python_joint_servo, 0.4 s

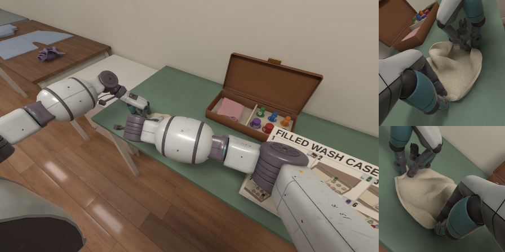R joints 80 -7 -93 89 19 -94 93, 563 348 22, 5 0 -100, 100 4 5, 0, tips 21 43 154, 25 65 155, 9 54 84. L joints 46 64 -31 83 105 -67 -72, 641 484 23, 2 -5 -100, -36 93 -5, 0, tips 21 -42 154, 25 -64 155, 9 -54 86. Torso joints 490. Base. Head 22 49. Camera 181 29 652, 61 25 -76, 38 -93 0
right.servo_j([1.401, -0.118, -1.616, 1.558, 0.332, -1.633, 1.615])
right.gripper.move(0.000)
right.move_thumb(0.021, 0.043, 0.154)
right.move_index(0.025, 0.065, 0.155)
right.move_middle(0.009, 0.054, 0.084)
left.servo_j([0.804, 1.113, -0.541, 1.457, 1.828, -1.173, -1.255])
left.gripper.move(0.000)
left.move_thumb(0.021, -0.042, 0.154)
left.move_index(0.025, -0.064, 0.155)
left.move_middle(0.009, -0.054, 0.086)
torso.move(0.490)
base.move(0.000, 0.000, 0.000)
head.move(0.385, 0.859)

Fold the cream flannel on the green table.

right.servo_j([1.517, -0.131, -1.728, 1.555, 0.453, -1.585, 1.728])
right.move_thumb(0.023, 0.061, 0.149)
right.move_index(0.028, 0.049, 0.149)
right.move_middle(0.009, 0.055, 0.079)
left.servo_j([0.805, 1.110, -0.541, 1.452, 1.829, -1.174, -1.259])
left.gripper.move(0.001)
left.move_thumb(0.022, -0.062, 0.148)
left.move_index(0.028, -0.046, 0.148)
left.move_middle(0.009, -0.054, 0.080)
torso.move(0.489)
